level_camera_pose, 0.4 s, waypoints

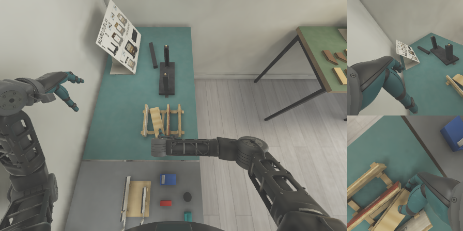R -74 753 183, -22 56 80, 14 83 -54, 37, tips 15 20 124, 21 73 125, 4 71 124, -12 74 122. L -359 420 253, 5 100 6, 10 5 -99, 96, tips 15 12 123, 21 -106 124, 4 -106 125, -13 -107 122. Base. Camera 790, 0 93 37, 100 0 0
R481688296478556580514583446037t500500500i500500500m500500500r500500500 L410605313505600506510505401096t500500500i500500500m500500500r500500500 B500500500

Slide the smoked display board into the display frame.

R481689296478555580514583446027t500505500i500494500m500496501r500494500
